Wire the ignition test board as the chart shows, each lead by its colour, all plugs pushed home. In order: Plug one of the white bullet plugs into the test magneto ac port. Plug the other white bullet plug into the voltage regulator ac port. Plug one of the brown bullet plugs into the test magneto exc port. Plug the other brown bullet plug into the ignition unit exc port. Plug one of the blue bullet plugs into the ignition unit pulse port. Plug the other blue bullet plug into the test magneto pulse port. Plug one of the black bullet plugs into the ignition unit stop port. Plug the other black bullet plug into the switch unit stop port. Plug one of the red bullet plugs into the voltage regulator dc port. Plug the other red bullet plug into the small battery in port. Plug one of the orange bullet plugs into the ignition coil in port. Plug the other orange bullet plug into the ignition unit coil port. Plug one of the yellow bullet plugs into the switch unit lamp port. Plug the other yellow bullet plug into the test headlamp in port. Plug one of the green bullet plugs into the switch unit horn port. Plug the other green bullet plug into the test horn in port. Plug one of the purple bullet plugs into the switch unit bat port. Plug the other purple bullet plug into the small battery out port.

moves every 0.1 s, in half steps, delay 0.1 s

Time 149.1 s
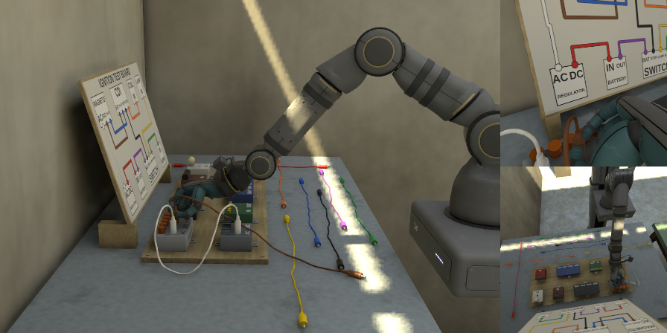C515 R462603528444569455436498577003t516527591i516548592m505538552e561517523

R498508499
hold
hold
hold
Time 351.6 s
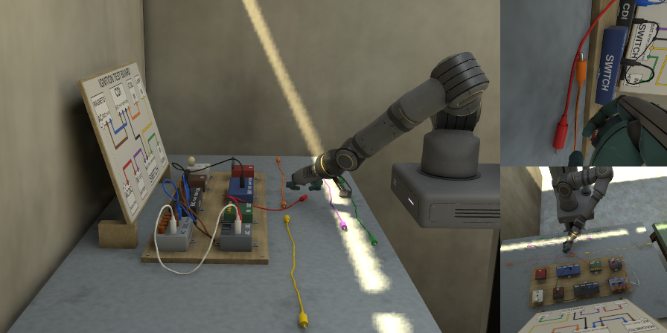C515 R537612610508564576400501510012t514522590i514557592m505536563e605534528

R493502496499534502500
R496506500502542501500
R496508502503546499500
R498510503503548499500
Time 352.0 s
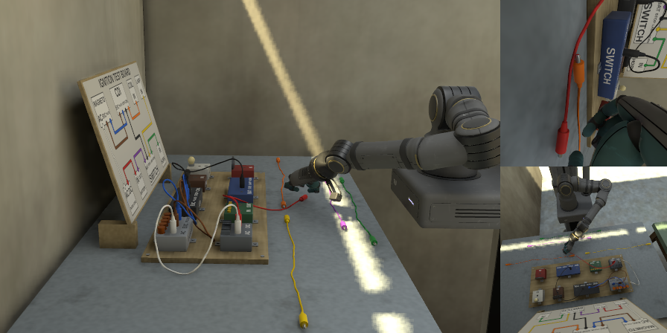C515 R537613608520565573404500526012t514522590i514557592m505536563e614563524

R500512504503540499500e467534515
R500516504501532498500e467516510
R498518503e475502506
R498520503500510500500e482496503
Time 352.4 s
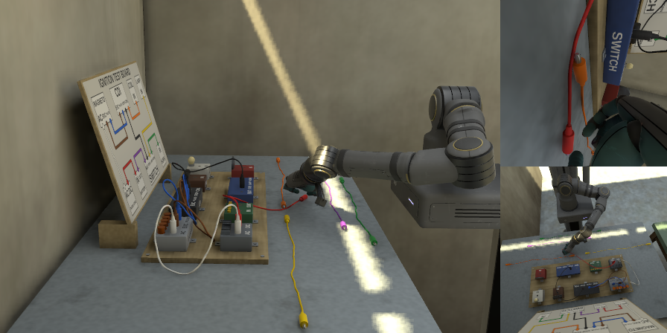C515 R537614608536564568412500547012t514522590i514557592m505536563e610571526

R499518502e488490500
R499516502e491488499
Re494488498
hold
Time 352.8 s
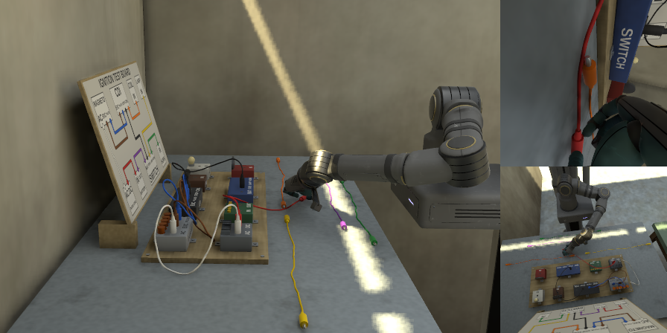C515 R537617608539564567414500551012t514522590i514557592m505536563e608570526

R499502502
hold
hold
Rt500504500i500496500
Rt500505500i500495500
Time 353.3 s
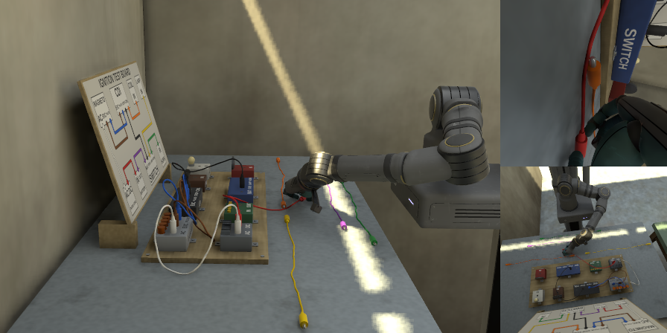C515 R537618608539564566414500551012t514522590i514557592m505536563e607569526

Ri501495500
Ri501495500
Ri500495500
Rt500501500i500497500
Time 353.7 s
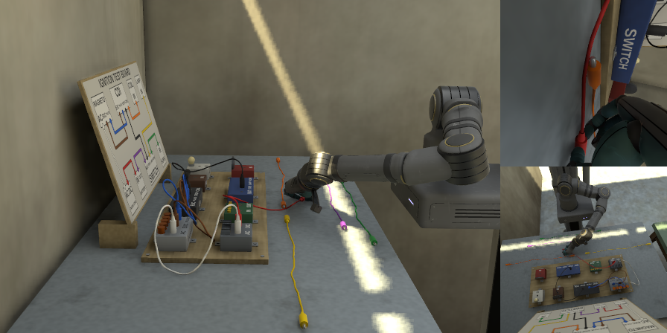C515 R537618608539564566414500551004t514527591i515551592m505536563e607569526

Rt501501498i501497498m500500499
Rt501507496i502492495m500500498
Rt502513493i503488492m500500497
Ri502488492m500500497
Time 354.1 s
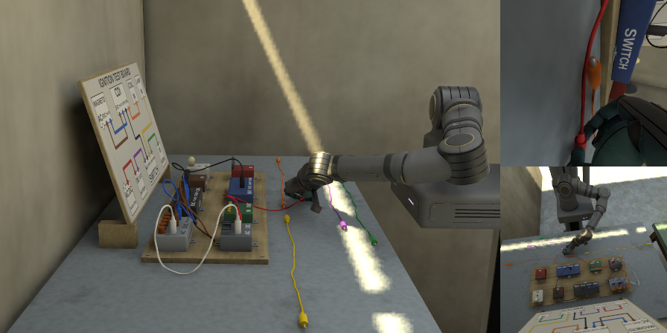C515 R537618608539564566414500551003t515527590i516549591m505536562e607569526

Rt502515493i503486492m500500497
Rm500500497
hold
Rt502515492m500500497
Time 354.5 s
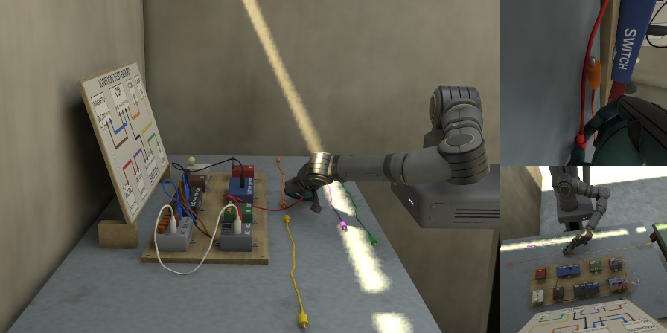C515 R537618608539564566414500551003t515527590i515548592m506536558e607569526

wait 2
Rm500501498
R499498502
R499494502
R499488502
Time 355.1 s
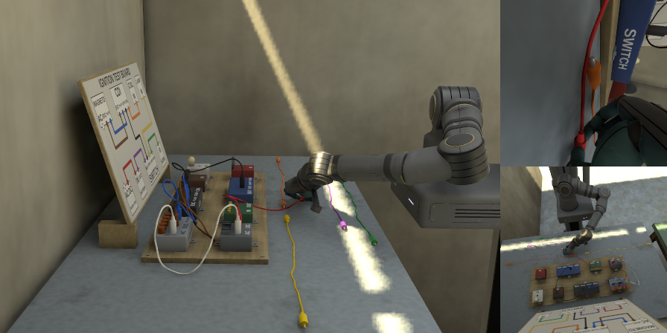C515 R537618608539564566414500551003t515527590i515548592m506537554e607569526

R501482503
R501478503
R499476502
R499476502
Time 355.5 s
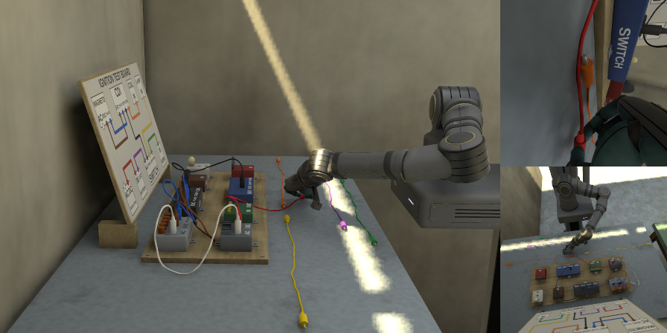C515 R537616609539564566414500551003t515527590i515548592m506537553e608568526

R499482502
hold
R499494502
hold
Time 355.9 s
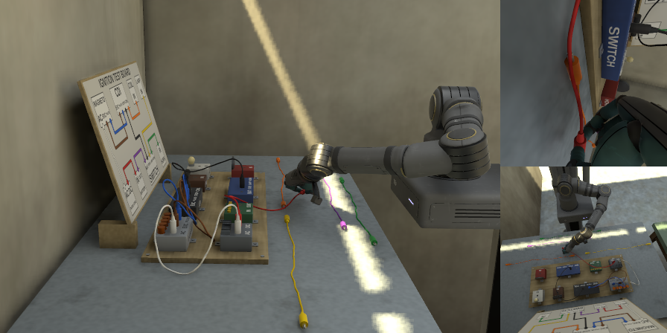C515 R537613609539564566414500551003t515527590i515548592m506537553e608566526

hold
hold
R496470495496502502500
R492440490490504505500
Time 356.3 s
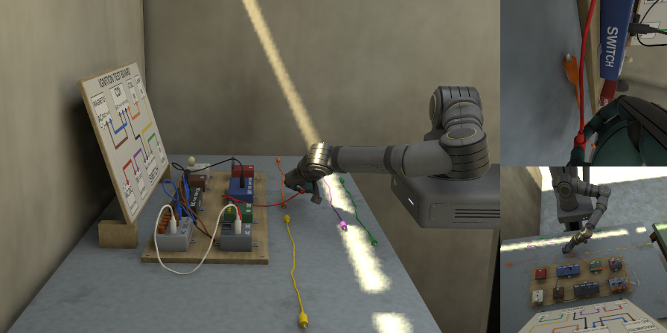C515 R537612608539564566414500551003t515527590i515548592m506537553e608566525

R488418485477506514500
R486412484468510520500e490414494
R487416483460512526500e490406501
R484420480457514530500e496410502
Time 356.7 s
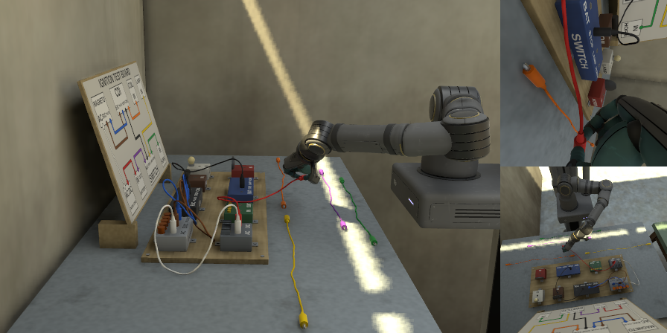C515 R535601606537573558416500554003t515527590i515548592m506537553e607557525

R483426475456514531500e497414508
R479430470456514531500e501420510
R476438463456514531500e505430510
R472444458458514533500e507440511
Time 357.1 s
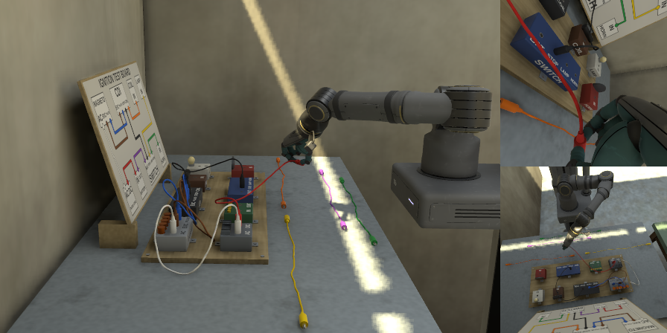C515 R533592602528588539419499559003t515527590i515548592m506537553e606544525

R469454452458514533500e511450509
R467462448459516535500
R464470444459516535500
R463478443460518536500
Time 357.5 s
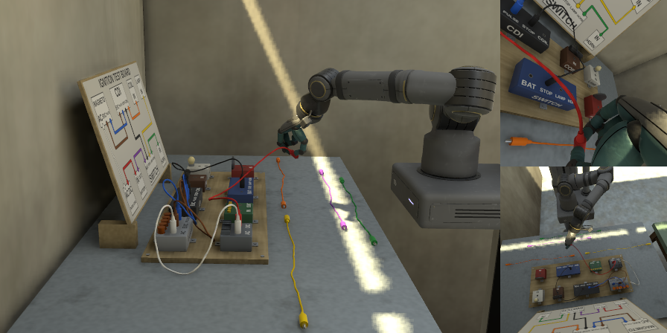C515 R527584593512598514425500566003t515527590i515548592m506537553e607535527

R464488441462518537500
R462494440464518539500
R463500439464520539500
R464504437465520540500e526508493
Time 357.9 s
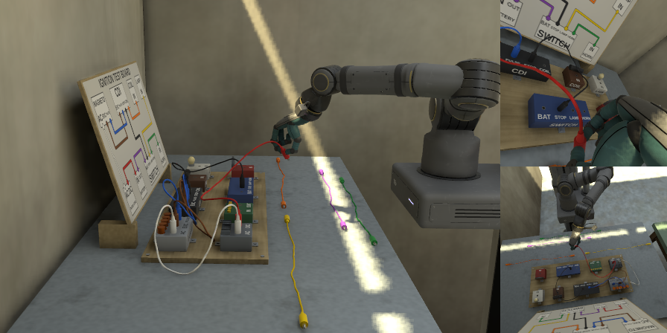C515 R522582584495600496431499572003t515527590i515548592m506537553e610532527

R464506437467522541500e528518489
R464510437470524540500
R463514439470526540500
R465522440473528539500
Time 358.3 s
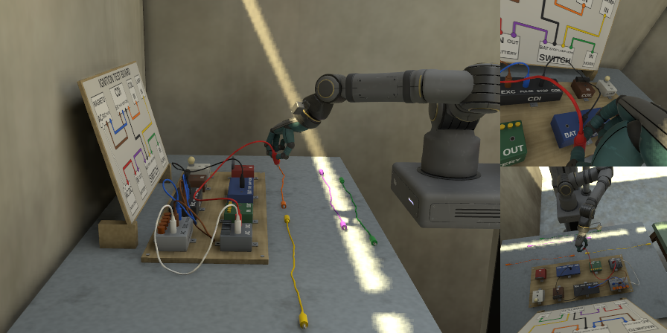C515 R515583573471594480441499580003t515527590i515548592m506537553e614534526

R467532444475530539500
R470546446481534538500
R472560454484534533500
R473570461488532526500
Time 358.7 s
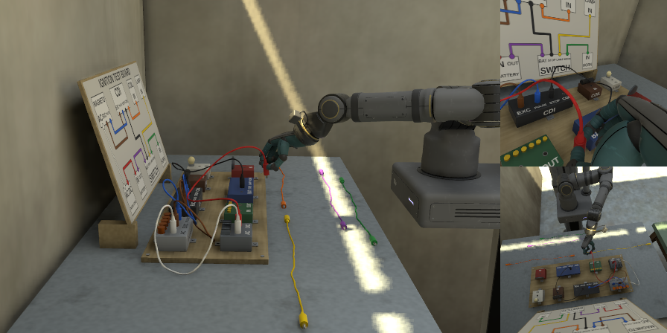C515 R509588563450583475455499589003t515527590i515548592m506537553e618541524

R474566474492524516500
R479554484e494558498
R487534494
hold
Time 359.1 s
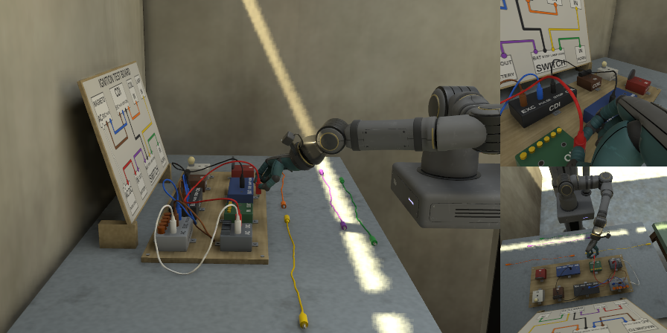C515 R505597559439577479466499594003t515527590i515548592m506537553e619553522

hold
hold
hold
R480500490
R461502480
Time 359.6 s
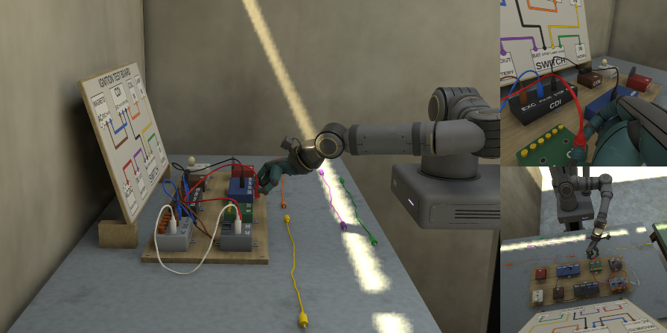C515 R505598559439577479467499594003t515527590i515548592m506537553e619555523

R444506472t501515492i503485491m500501499
R443510471
R457514478499500502500
R473516487
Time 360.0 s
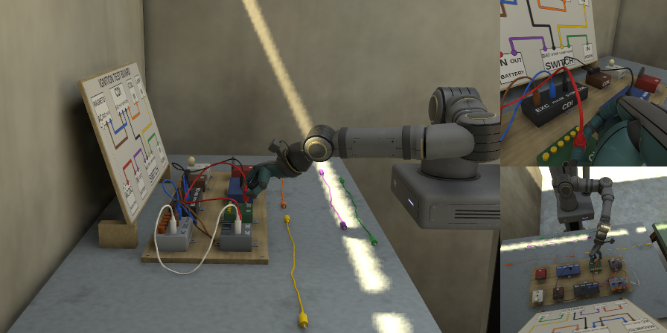C515 R498599555439577479467499594003t514527591i515548592m506538553e613557523

R489516495
R494514498
R497510501
R499508502
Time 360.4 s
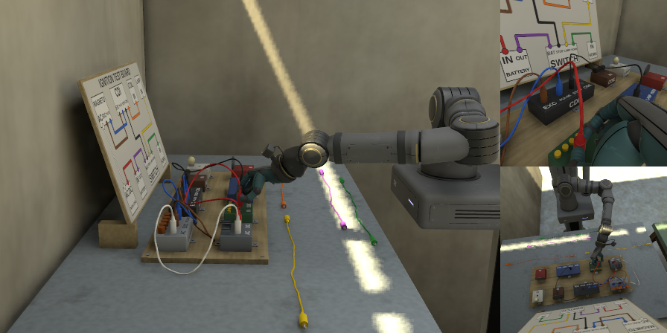C515 R495602553439576479467499594003t514527591i516548592m505538553e611559524

hold
hold
hold
R499502502
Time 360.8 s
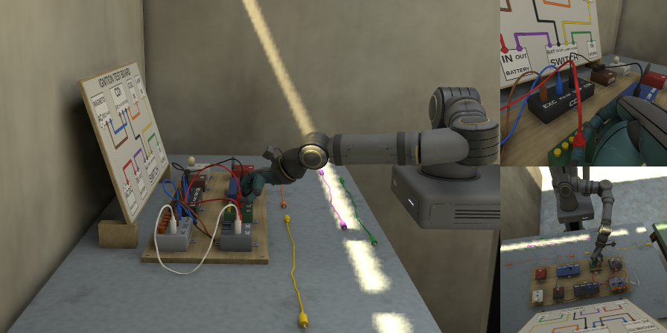C515 R495602553439576479467499594003t514527591i516548592m505538553e611560524

hold
Rt502517490i504483488
Rt502519488i504481486
Rt502520487i504481485
R499504502
